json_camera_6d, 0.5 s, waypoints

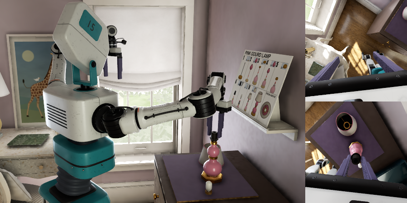R 287 150 1269, 0 97 24, 76 15 -63, 39. L -237 -153 1624, 0 97 24, 70 17 -70, 128. Base. Camera 1544, 0 -97 -25
{"right": {"position": [0.287, 0.150, 1.269], "rotation": [0.644, -0.187, 0.742, 0.765, 0.152, -0.626], "gripper": 0.039}, "left": {"position": [-0.237, -0.153, 1.624], "rotation": [0.718, -0.172, 0.675, 0.696, 0.173, -0.696], "gripper": 0.128}, "base": [0.000, 0.000, 0.000]}

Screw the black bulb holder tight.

{"right": {"position": [0.287, 0.150, 1.269], "rotation": [0.727, -0.168, 0.665, 0.686, 0.172, -0.707], "gripper": 0.000}, "left": {"position": [-0.238, -0.153, 1.624], "rotation": [0.718, -0.172, 0.675, 0.696, 0.173, -0.696], "gripper": 0.128}, "base": [0.000, 0.000, 0.000]}
